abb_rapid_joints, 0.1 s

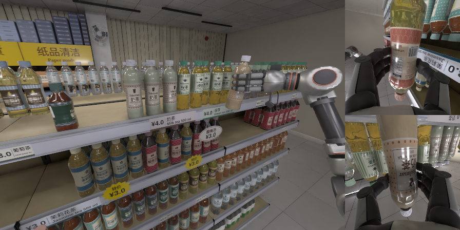R joints 22 72 34 91 -73 67 66, 513 -550 1582, 90 42 -7, -42 91 1, 47, tips 0 -32 144, 23 32 146, 0 33 146, -23 34 146. L joints 13 60 -44 114 -36 26 -7, 486 154 1146, 36 -92 -16, 93 37 0, 49, tips 0 36 145, 23 -30 146, 0 -31 146, -23 -32 146. Torso joints 878. Base. Camera 133 -44 1649, 83 -44 -35, -47 -88 0
T_ROB_R: MoveAbsJ [21.9,72.1,33.5,91.0,-72.9,66.5,65.8], vmax, fine, tool0;
T_ROB_R: g_MoveTo 47.3;
T_ROB_R: Set_thumb [0.0,-32.1,144.0];
T_ROB_R: Set_index [23.0,31.8,146.4];
T_ROB_R: Set_middle [0.0,32.9,146.3];
T_ROB_R: Set_ring [-23.0,34.1,146.2];
T_ROB_L: MoveAbsJ [13.0,60.3,-43.9,113.7,-36.3,25.6,-6.9], vmax, fine, tool0;
T_ROB_L: g_MoveTo 49.0;
T_ROB_L: Set_thumb [0.0,35.9,144.6];
T_ROB_L: Set_index [23.0,-30.4,146.5];
T_ROB_L: Set_middle [0.0,-30.8,146.5];
T_ROB_L: Set_ring [-23.0,-31.7,146.2];
Set_torso [878.4];
Set_base [0.0,0.0,0.0];

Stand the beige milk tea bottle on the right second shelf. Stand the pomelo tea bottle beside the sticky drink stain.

T_ROB_R: MoveAbsJ [16.3,69.3,41.6,91.0,-81.7,70.0,67.1], vmax, fine, tool0;
T_ROB_R: g_MoveTo 32.6;
T_ROB_R: Set_thumb [0.0,-10.0,137.6];
T_ROB_R: Set_index [23.0,17.5,143.3];
T_ROB_R: Set_middle [0.0,20.2,144.2];
T_ROB_R: Set_ring [-23.0,23.4,144.4];
T_ROB_L: MoveAbsJ [12.9,60.4,-43.8,113.9,-36.3,25.5,-7.0], vmax, fine, tool0;
T_ROB_L: g_MoveTo 34.2;
T_ROB_L: Set_thumb [0.0,11.8,138.0];
T_ROB_L: Set_index [23.0,-17.3,143.7];
T_ROB_L: Set_middle [0.0,-17.7,143.7];
T_ROB_L: Set_ring [-23.0,-18.5,143.5];
Set_base [0.0,-0.2,0.0];
